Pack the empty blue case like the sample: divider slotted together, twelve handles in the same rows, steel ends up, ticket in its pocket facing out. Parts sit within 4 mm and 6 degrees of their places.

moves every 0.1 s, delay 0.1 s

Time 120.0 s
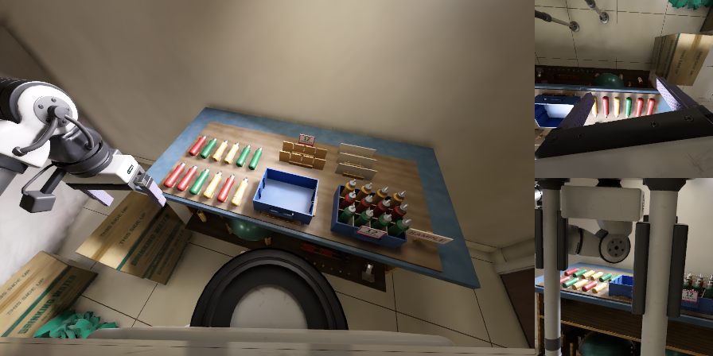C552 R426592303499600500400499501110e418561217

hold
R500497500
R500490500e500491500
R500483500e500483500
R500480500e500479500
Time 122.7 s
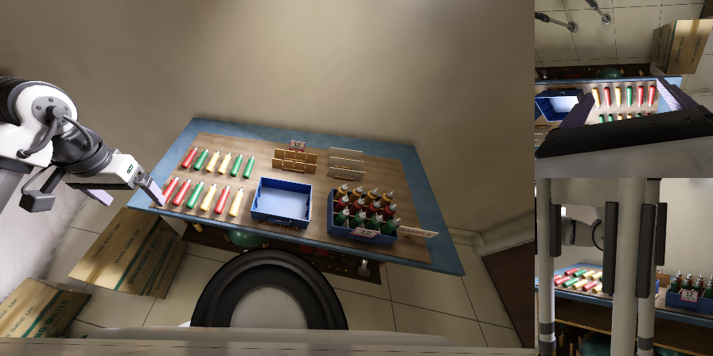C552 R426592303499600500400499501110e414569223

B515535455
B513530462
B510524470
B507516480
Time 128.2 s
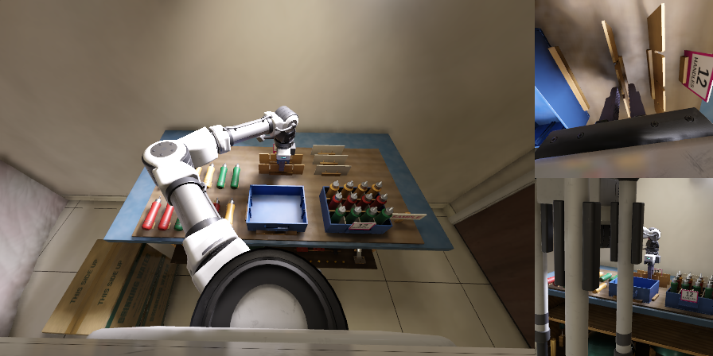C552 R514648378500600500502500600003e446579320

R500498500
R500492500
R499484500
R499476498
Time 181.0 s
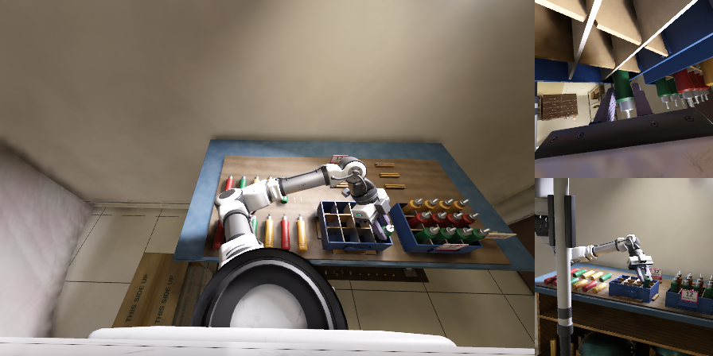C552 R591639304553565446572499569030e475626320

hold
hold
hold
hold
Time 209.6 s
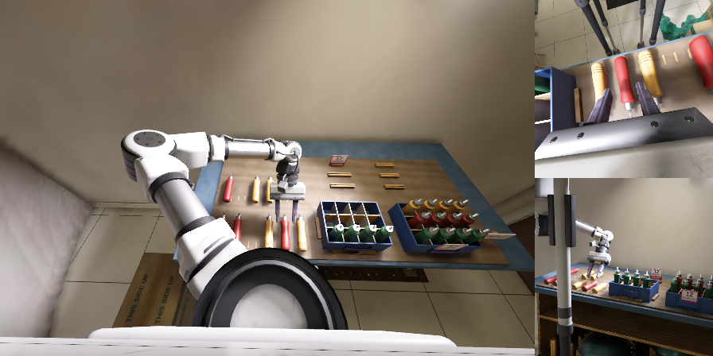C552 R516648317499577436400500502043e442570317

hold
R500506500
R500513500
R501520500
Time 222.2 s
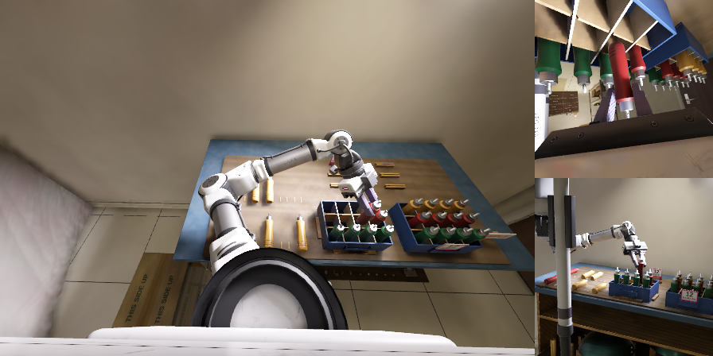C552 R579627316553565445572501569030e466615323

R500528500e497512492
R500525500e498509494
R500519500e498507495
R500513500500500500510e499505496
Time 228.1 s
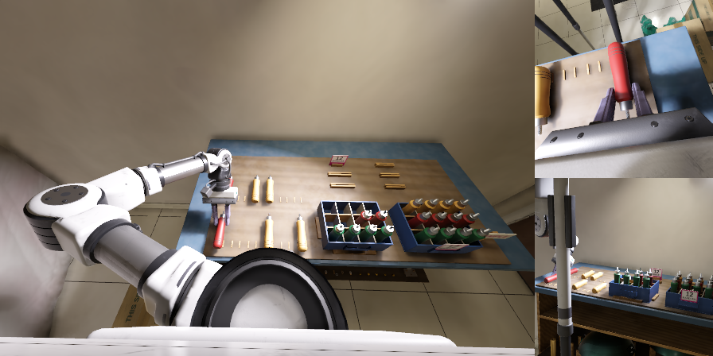C552 R461654318499577437400501504029e419570285

R540471500508523477500e497498493
R549473500509526473500e499506498
R554475500510527472500e499512500
R556476500510527472500
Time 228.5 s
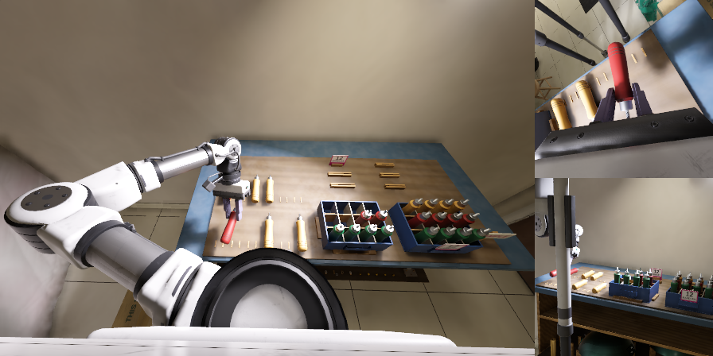C552 R478643319506584446412530538029e418572284

R557478499510527472500
R559479499510527472500e506524514
R559481499511527472500e510526518
R559481498511528472500e512527521
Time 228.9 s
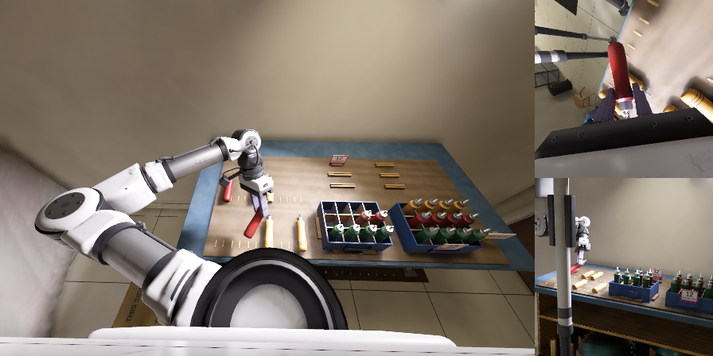C552 R502634319520587454451549572029e421581289

R559481498510528471500e516530524
R559482498510528471500
R559483498510528471500
R560484497511528471500e531534530
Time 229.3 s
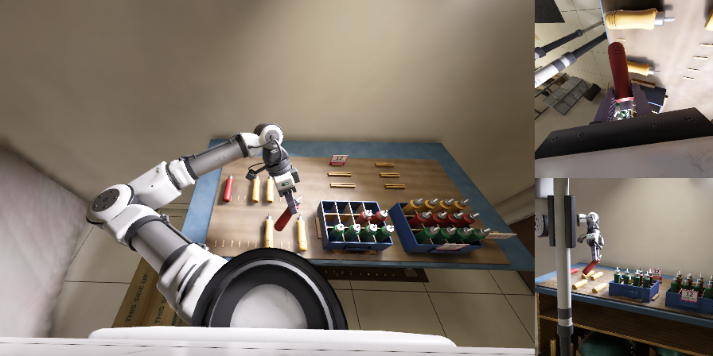C552 R526626318537582456505546589029e430594301

R560486497511528471500e535531530
R560488496510527471500e539531529
R559493496510526472500e543531527
R555498497509524475500e544529524
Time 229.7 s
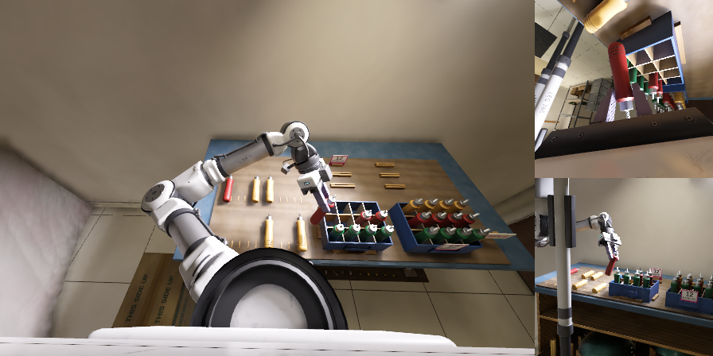C552 R551620317549571450554520582029e446607313

R543502498507516483500e536520517
R529505498503508491500e524510511
R514504499e510503505
Re503500502
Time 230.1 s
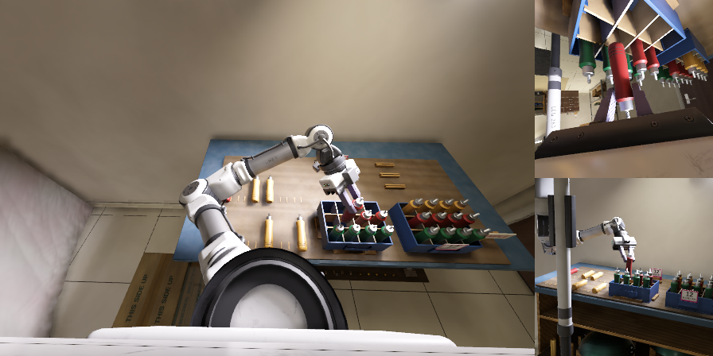C552 R567621316553564445572501569029e457612318

hold
hold
hold
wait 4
R499508501501500500500
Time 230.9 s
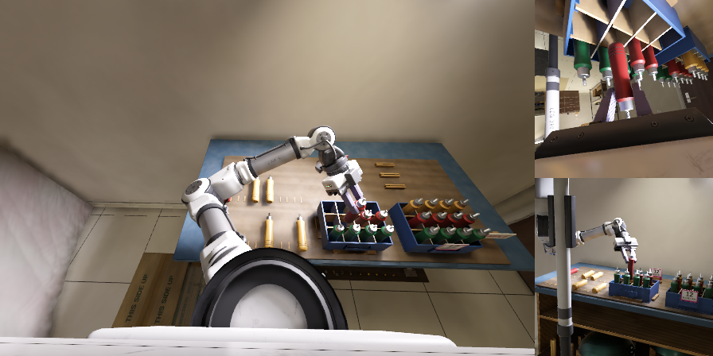C552 R568621316553564445572501570029e456612318

R499517502501500499500
R500524502
R501527501
R500528501
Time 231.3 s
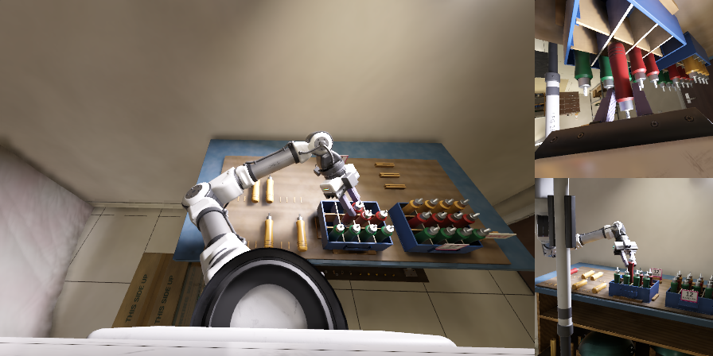C552 R567629316553564445572499570029e456618315

R500526500e499509493
R500519500
R500512500501500500510
R500506500
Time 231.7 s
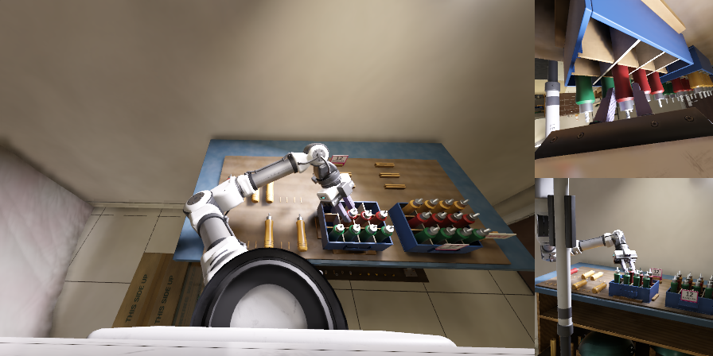C552 R567638316553564445572499570029e456621313

hold
hold
hold
hold
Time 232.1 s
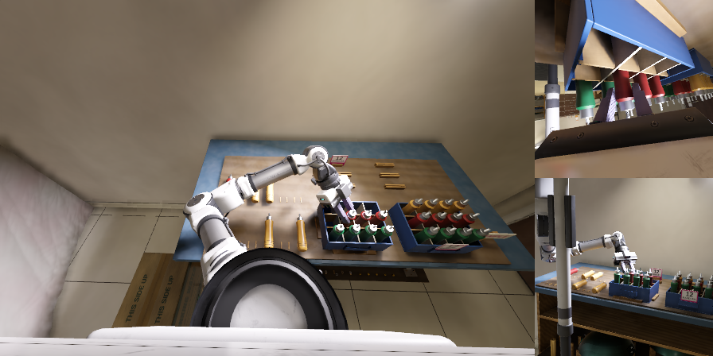C552 R567639316554565446572499570031e456621313

hold
hold
hold
hold
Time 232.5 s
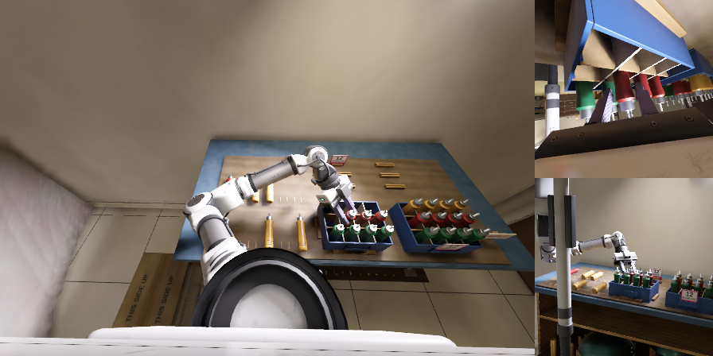C552 R567639316553565446572499570039e456621313

hold
hold
R495495505
R490489510499500501500
R483485516499497503500
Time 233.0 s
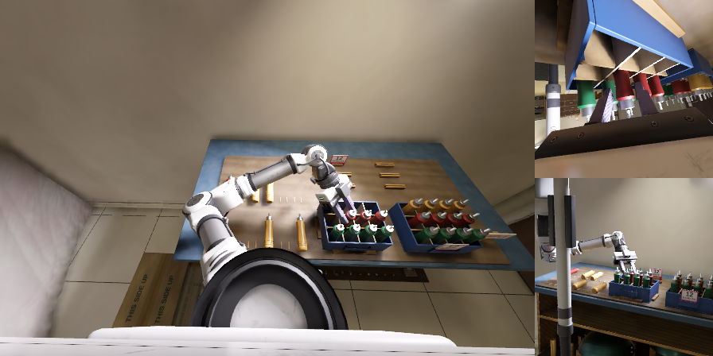C552 R565637318553565446572500570039e455620313

R477485519497493507500
R466489522494485515500e478475498
R457495524491478523500e472468496
R452501525490474527500e470465493
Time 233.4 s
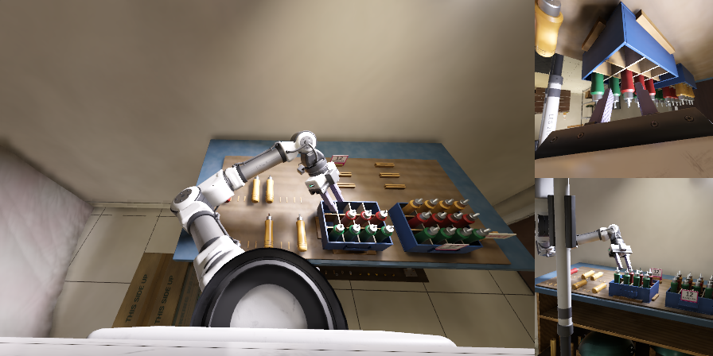C552 R552633327550571451555518582039e447610312

R450504525489473528500e474467492
R449506524489472528500e477466492
R448506523489473528500e480466493
R447507522489473528500e484466494
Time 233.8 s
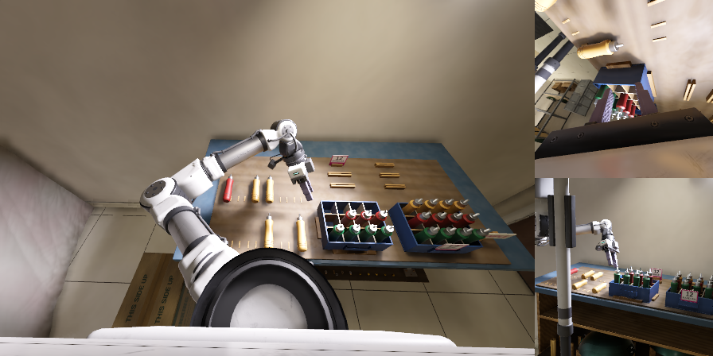C552 R531635337538581456507545589039e437597309

R447508522489473527503e488469495
R447508522490473527500e491468497
R448508521490474527500
R448508520490474527500
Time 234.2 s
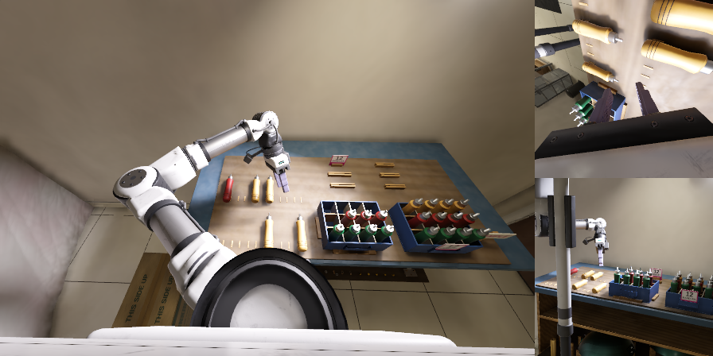C552 R509637346523586455456550574042e433584307

R448509520490474527500
R448509520490475526500e505478507
R448509520490475526500e507479508
R448509519490476525500e511475511
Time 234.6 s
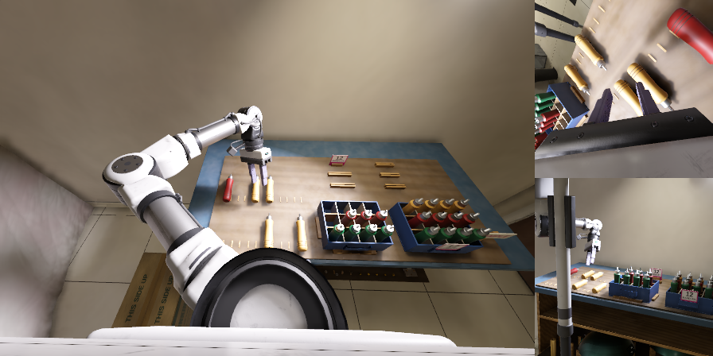C552 R487641354509585448417535543042e434576309

R449510519491477524500e515480515
R450510519491478523500e516490515
R454511518492480521500e519493517
R465510513494485516500e517496515
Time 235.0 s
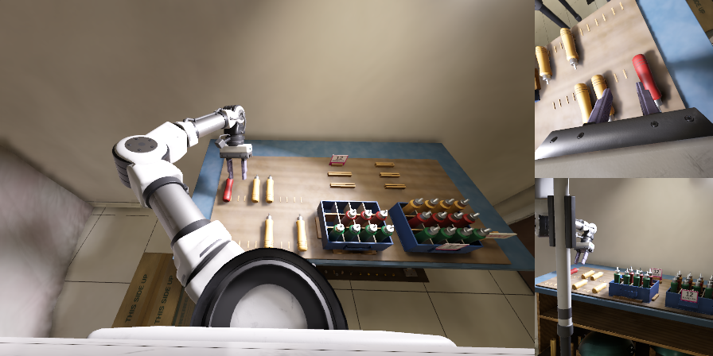C552 R466645361501579438401509510042e441570316

R477506509497491510500e511499509
R489504504499496505500
R496501502
hold
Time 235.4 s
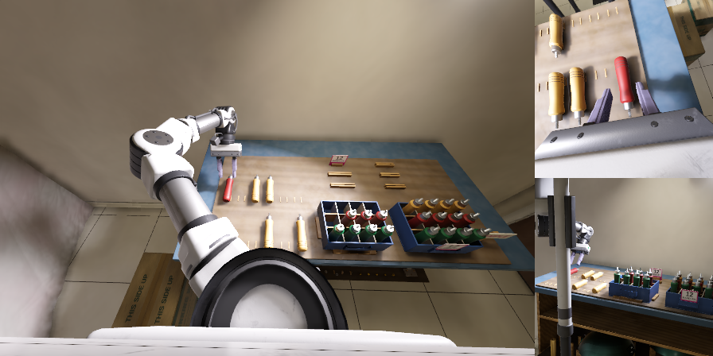C552 R460646363499577436400499501042e444570318

hold
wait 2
R500507500
R500514499500501499500
R501520499
